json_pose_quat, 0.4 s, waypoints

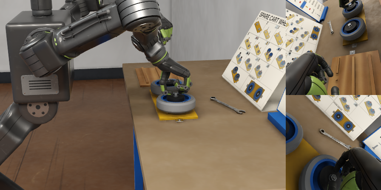R 427 -64 48, 0 0 -100, 98 18 0, 8, tips 17 31 106, 18 63 107, 7 44 73, -10 40 65, -22 39 59. L 425 370 120, -1 -1 -100, -50 86 0, 11, tips 17 -28 106, 17 -66 108, 6 -44 74, -9 -40 66, -21 -39 59. Base. Camera 206 -1454 508, 8 95 -31, 100 -9 -2
{"right": {"position": [0.427, -0.064, 0.048], "rotation": [0.000, -0.641, -0.767, 0.001], "gripper": 0.008, "thumb": [0.017, 0.031, 0.106], "index": [0.018, 0.063, 0.107], "middle": [0.007, 0.044, 0.073], "ring": [-0.010, 0.040, 0.065], "little": [-0.022, 0.039, 0.059]}, "left": {"position": [0.425, 0.370, 0.120], "rotation": [0.005, 0.261, -0.965, 0.003], "gripper": 0.011, "thumb": [0.017, -0.028, 0.106], "index": [0.017, -0.066, 0.108], "middle": [0.006, -0.044, 0.074], "ring": [-0.009, -0.040, 0.066], "little": [-0.021, -0.039, 0.059]}, "base": [0.000, 0.000, 0.000]}

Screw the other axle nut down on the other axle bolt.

{"right": {"position": [0.429, -0.065, 0.048], "rotation": [-0.002, -0.371, -0.928, 0.002], "index": [0.018, 0.063, 0.108], "middle": [0.006, 0.043, 0.075], "ring": [-0.010, 0.041, 0.065], "little": [-0.021, 0.039, 0.060]}, "left": {"position": [0.425, 0.369, 0.120], "rotation": [0.004, 0.259, -0.966, -0.001], "gripper": 0.012, "thumb": [0.018, -0.028, 0.107], "index": [0.017, -0.065, 0.108], "middle": [0.006, -0.043, 0.074], "ring": [-0.009, -0.040, 0.065], "little": [-0.022, -0.039, 0.059]}}
